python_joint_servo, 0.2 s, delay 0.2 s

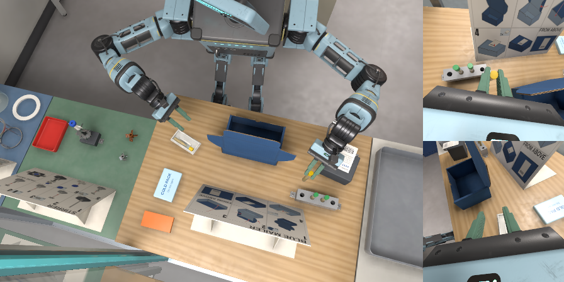R joints 108 64 -69 120 -78 53 -15, 499 -163 165, 32 71 -63, 92 -39 4, 40. L joints 105 58 -57 91 -96 69 3, 645 333 184, 59 -35 -73, -47 -88 5, 15. Torso joints 394. Base. Camera 957 102 1337, -32 -12 -94, -15 99 -7
right.servo_j([1.881, 1.116, -1.199, 2.089, -1.356, 0.918, -0.269])
right.gripper.move(0.040)
left.servo_j([1.839, 1.019, -0.988, 1.594, -1.669, 1.210, 0.046])
left.gripper.move(0.015)
torso.move(0.394)
base.move(0.000, 0.000, 0.000)

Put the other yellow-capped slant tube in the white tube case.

right.servo_j([1.873, 0.933, -1.052, 2.004, -1.117, 0.870, -0.388])
left.servo_j([1.700, 1.251, -0.841, 1.901, -1.352, 1.084, -0.109])
left.gripper.move(0.000)
